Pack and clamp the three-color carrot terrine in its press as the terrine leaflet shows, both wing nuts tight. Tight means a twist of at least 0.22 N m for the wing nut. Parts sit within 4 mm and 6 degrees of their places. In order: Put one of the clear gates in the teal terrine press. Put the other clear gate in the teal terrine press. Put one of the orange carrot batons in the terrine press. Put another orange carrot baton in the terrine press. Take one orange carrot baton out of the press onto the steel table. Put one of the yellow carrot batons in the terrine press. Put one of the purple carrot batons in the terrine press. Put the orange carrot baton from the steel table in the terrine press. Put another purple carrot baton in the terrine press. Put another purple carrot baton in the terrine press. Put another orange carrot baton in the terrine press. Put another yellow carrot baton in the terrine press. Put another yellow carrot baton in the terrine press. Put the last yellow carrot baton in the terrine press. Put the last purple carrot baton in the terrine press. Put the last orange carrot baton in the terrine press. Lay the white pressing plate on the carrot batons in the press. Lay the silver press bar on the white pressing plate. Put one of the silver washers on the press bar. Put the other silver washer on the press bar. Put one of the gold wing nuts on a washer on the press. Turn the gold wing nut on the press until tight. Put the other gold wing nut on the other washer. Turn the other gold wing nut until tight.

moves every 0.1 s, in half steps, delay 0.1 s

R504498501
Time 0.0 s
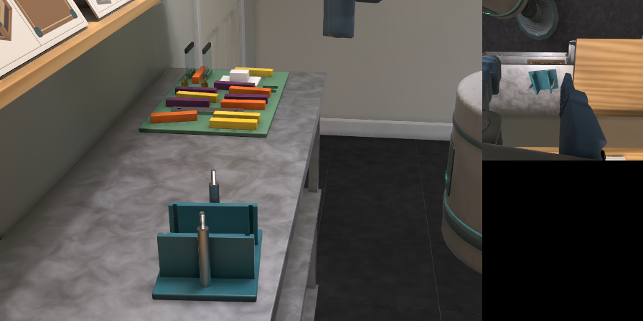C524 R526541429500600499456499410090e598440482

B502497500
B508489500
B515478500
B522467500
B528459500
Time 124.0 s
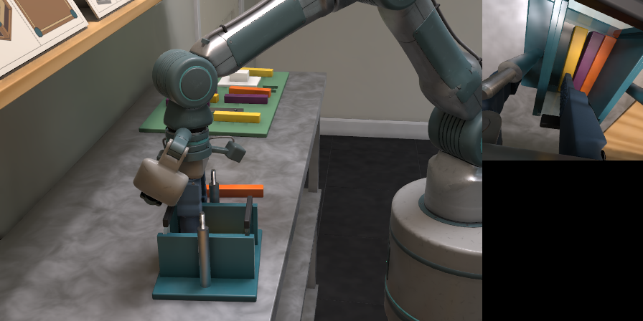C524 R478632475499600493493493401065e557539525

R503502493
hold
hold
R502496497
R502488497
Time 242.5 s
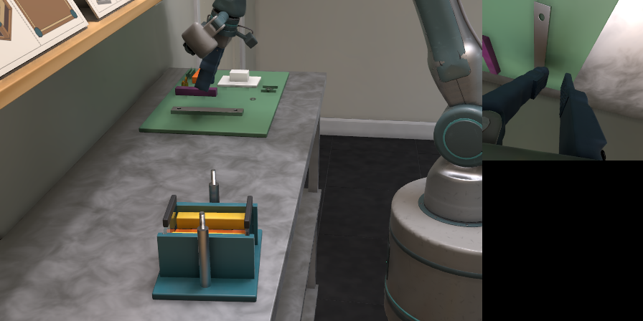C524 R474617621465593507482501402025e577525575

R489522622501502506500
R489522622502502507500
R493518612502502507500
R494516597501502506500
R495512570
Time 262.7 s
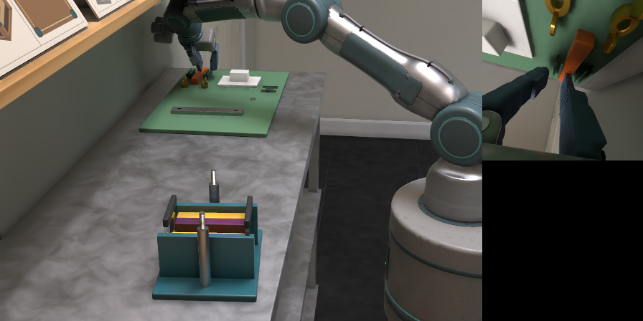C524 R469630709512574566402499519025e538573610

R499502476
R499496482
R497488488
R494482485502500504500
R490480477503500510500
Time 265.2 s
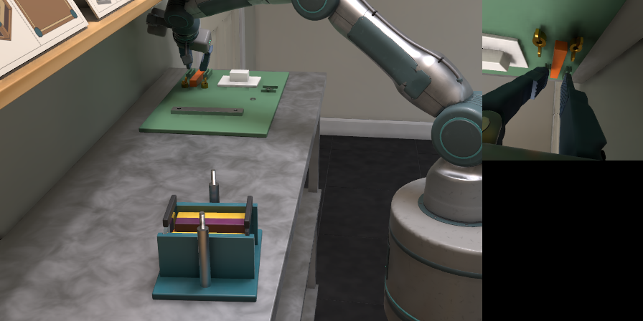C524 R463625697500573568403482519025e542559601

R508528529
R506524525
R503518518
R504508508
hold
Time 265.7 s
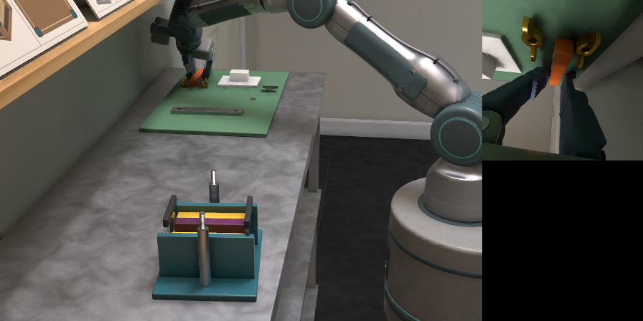C524 R464632703500573568403483518025e541564606

hold
R502496497500500500486
hold
hold
hold
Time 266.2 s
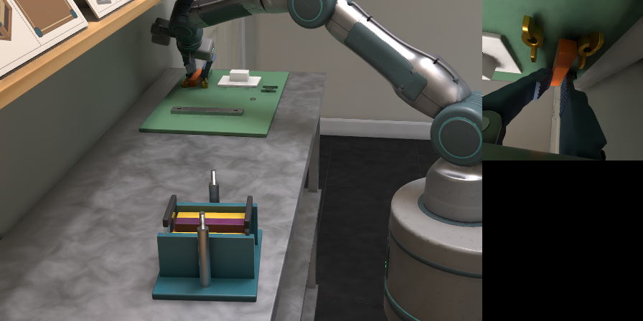C524 R464632704500573568403483518018e541565606

hold
hold
R500480497502500501493
R501462496502500501504
R502454491
R502458484502496501500
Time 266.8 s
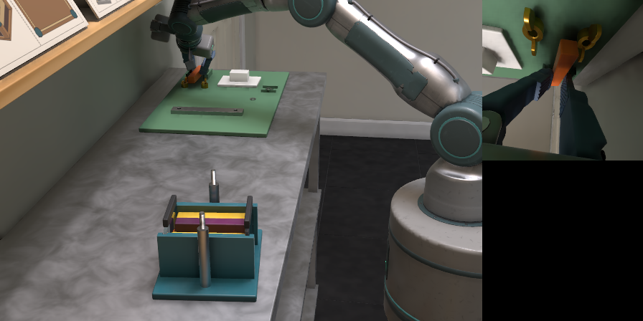C524 R464629703499573569403482518018e541563605

R500466464506492502500
R502476440510490503500
R502480414513486503500
R503480397512482502500
R504480386510480500500
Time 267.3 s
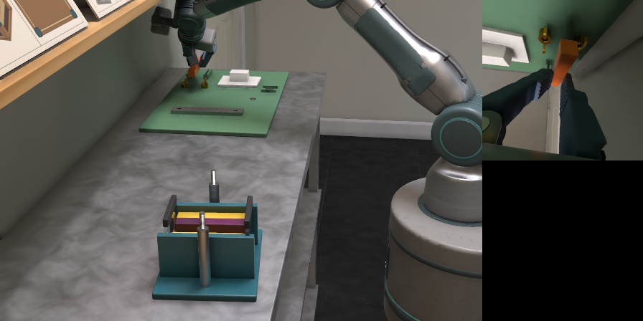C524 R464621691492568573403479509018e547550596

R507480383508480496500
R508482381507480495500
R511482381502480494500
R511482381501480493500
R512480382499480492500
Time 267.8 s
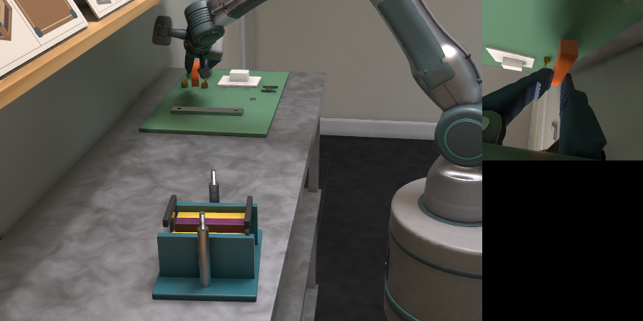C524 R466617660479562576403481488018e559535578

R512482382497480490500
R514480380495478491500
R514480380495478491500
R514480380495478491500
R512480382495478491500
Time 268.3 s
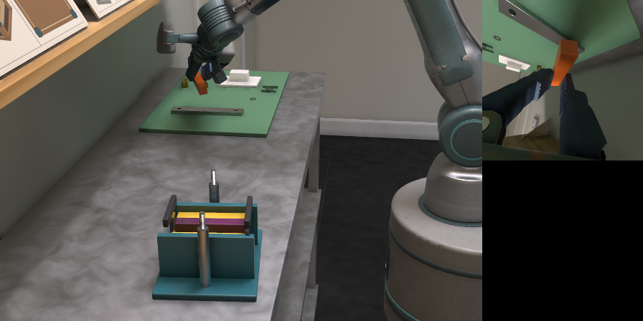C524 R469612627469565569406488468018e572526565

R512480382493478489500
R512480382493478489500
R512478382493478489500
R512478382492478491500
R510476382491478493500
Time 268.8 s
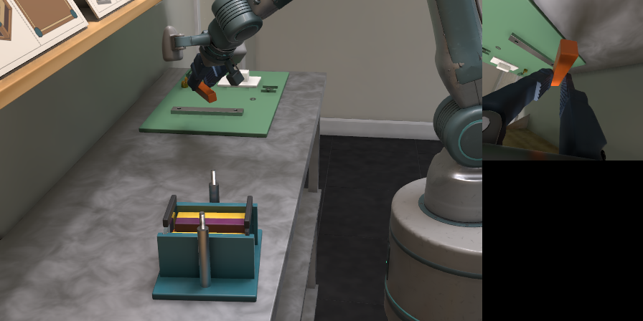C524 R472607595461570559414494450018e584521557

R510474382491476493500
R510476382491476493500
R510476382491476493500
R508476381492476494500
R508476381491476495500
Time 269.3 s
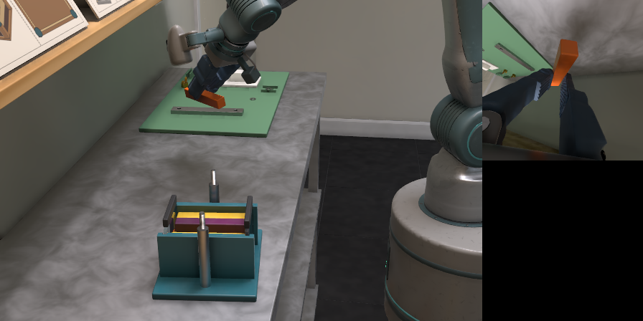C524 R475601563454576546426496433018e592520553

R508476381491476495500
R508478381491474495500
R508480378491474495500
R508482378490474497500
R508486378491474498500
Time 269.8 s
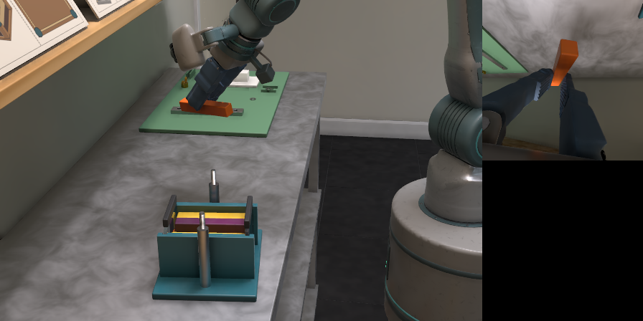C524 R477596530448580530443494418018e594519549

R509492379492472501500
R509496379492472501500
R509504379492472501500
R509512379490472503500
R510522382490472503500
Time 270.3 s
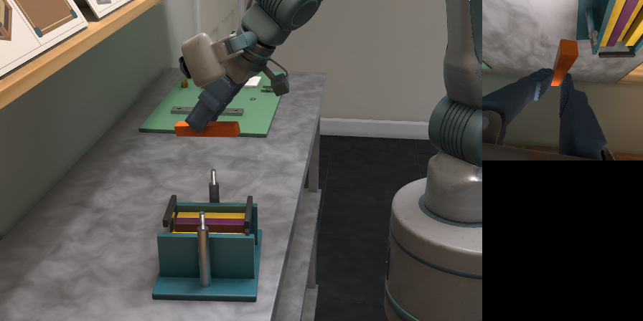C524 R480595498443582512465488407018e592520543

R511532386492474504500
R511540399493476505500
R510542413493478505500
R507534439495484503500
R504522460496490502500
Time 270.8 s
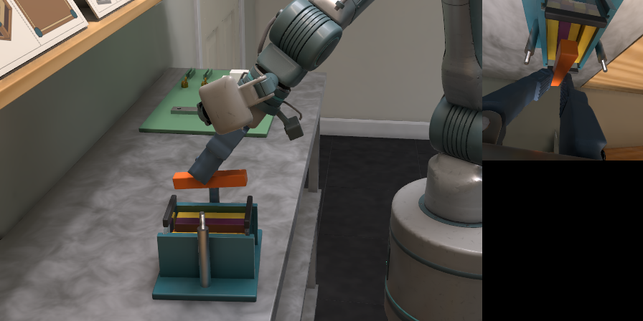C524 R482604470439579494487482403018e588523535

R503508480496494502500
R502500494
hold
hold
hold
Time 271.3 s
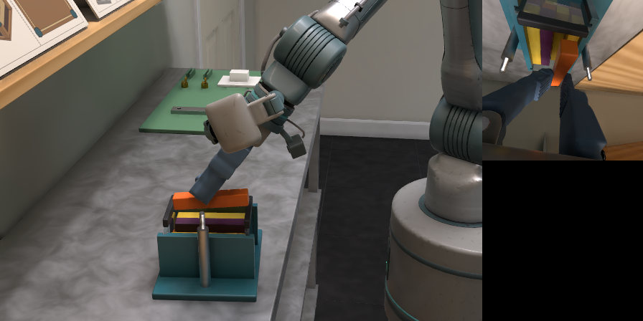C524 R483608465439578489492480402018e587523533

hold
hold
R503496502
hold
hold
R502498501
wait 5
R503500502500498500500
R503504502502496501500
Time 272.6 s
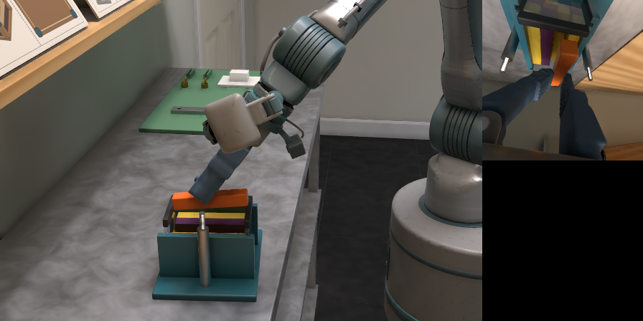C524 R483608465439578489492480402018e587523533

R503508502
R502508501
R497504500
R493500502
R496498502500500503500
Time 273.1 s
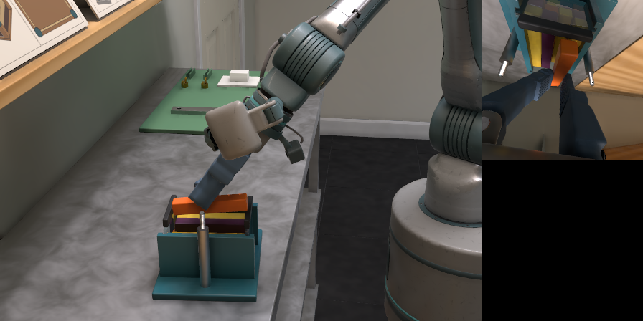C524 R482610465439578489493481402018e586524533

R500498500499500507500
R504498501500500510500
R504500501500500510500
R504502501501500508500
R506504499501500506500
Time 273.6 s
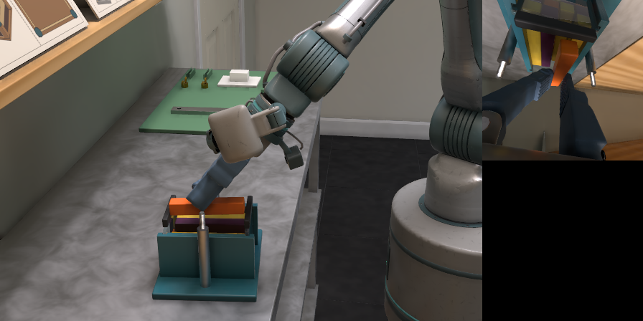C524 R481611465434574488494480402018e586524533

R507508501500500503500
R506514502
R503520502
R503524500
R503524500
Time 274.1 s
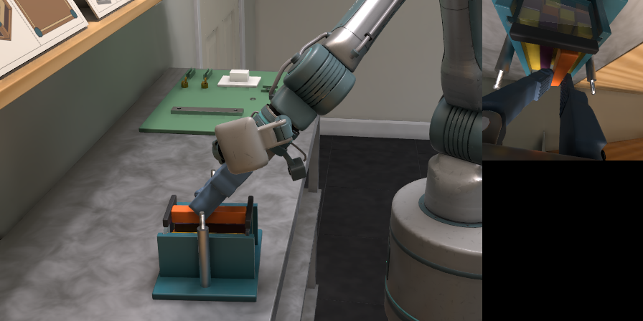C524 R482615465432573489495480402018e586524532

R504522501
R503512502
hold
hold
hold
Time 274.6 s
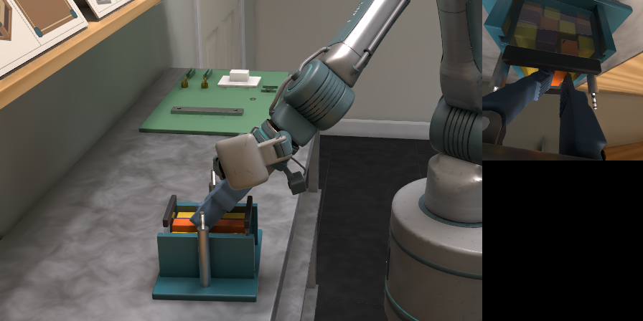C524 R482620465432573489495480402018e584525530

R503496500500500500510
R503496500500500500507
hold
hold
hold
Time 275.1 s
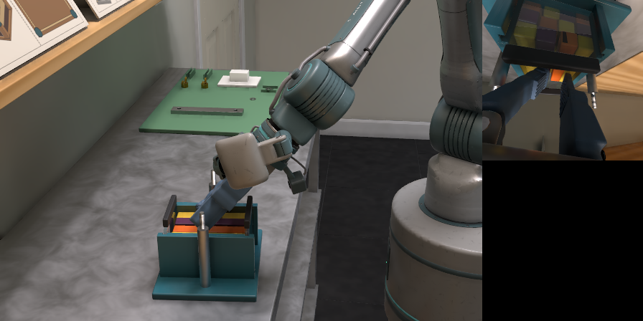C524 R482619465433573489495480402025e584525530

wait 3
R502484501
R503470502
R505470504502500491500
R505478504505500481500
R507486503509498469500
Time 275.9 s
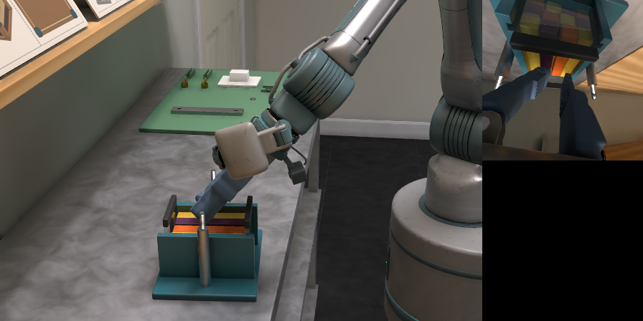C524 R482615465434575489495481402025e586524532

R513490506511498458500
R516490505512498450500
R516488505511496448500
R516488505512496453500
R513486506509496463500
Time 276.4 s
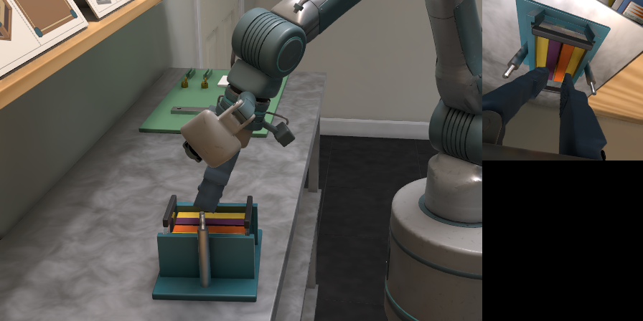C524 R485612466467594497492494401025e577528528

R512480507506500477500
R514470511504502488500
R517458524505502497500
R518450545506502499500
R518456573506504499500
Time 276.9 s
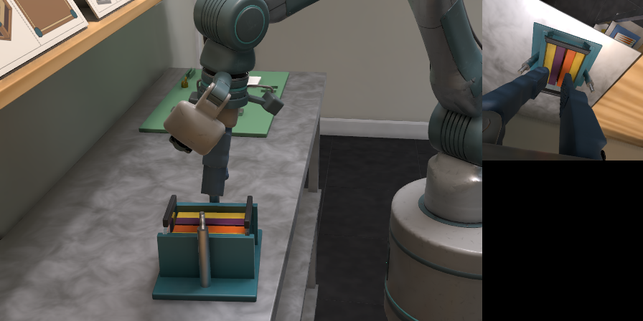C524 R488606469486599502492501400025e571531526

R517466598
R516478615503502500500
R514488624503502500503
R513496625
R511500624501502498505
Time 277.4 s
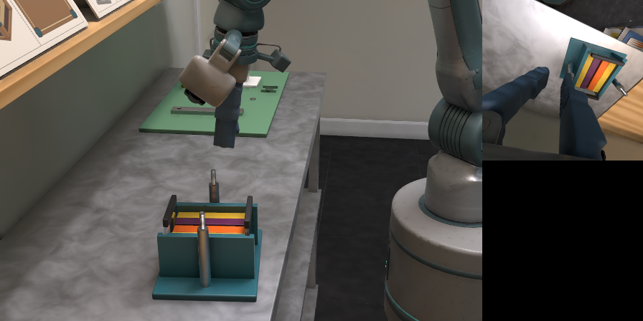C524 R492599496487599505490504401025e582523540

R510504626
R508508624502502501500
R508508624502502501500
R507510626502502501503
R507512626501502498500
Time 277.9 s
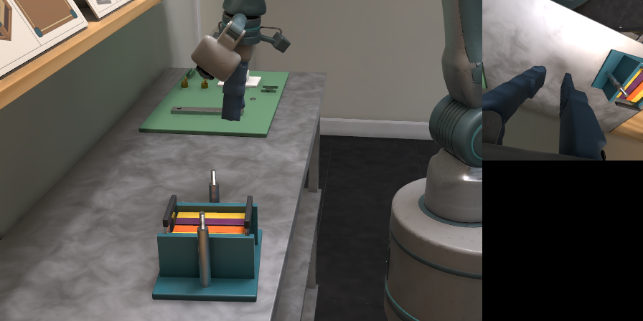C524 R494601529487599505489503401030e592520551

R507512626
R507512626
R507512626502502501504
R505514625
R505514625
